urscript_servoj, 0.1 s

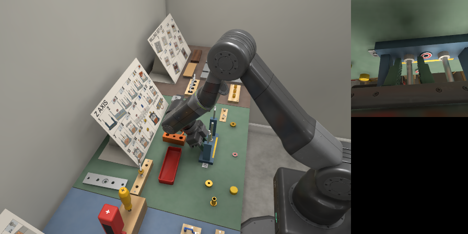R joints 13 59 83 -7 73 -8, 438 -179 34, -58 0 -82, -1 -100 0, 29. Torso joints 481. Base. Camera 382 483 811, 21 -71 -67, -96 -27 -2
servoj([0.2188, 1.0283, 1.4483, -0.1306, 1.2700, -0.1341])
rq_move(189)
set_torso([0.481])
set_base([0.000, 0.000, 0.0000])

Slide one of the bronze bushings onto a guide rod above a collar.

rq_move(196)
set_base([0.000, 0.000, 0.0001])
